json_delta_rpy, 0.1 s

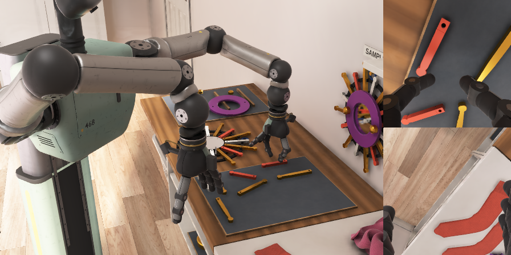R 480 -74 269, 0 0 -100, 0 100 0, 126, tips 0 -75 145, 23 74 147, 0 74 147, -23 74 147. L 399 547 69, -1 0 -100, 95 -32 -1, 29, tips 0 25 145, 23 -103 129, 0 -22 147, -23 -101 131. Base. Camera 1048 -889 939, -52 74 -43, 83 56 -4

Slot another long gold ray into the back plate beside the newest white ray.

{"left": {"position": {"x": 19.1, "y": 2.3, "z": -4.1}, "rotation": {"roll": 0.1, "pitch": 0.1, "yaw": -5.3}}}
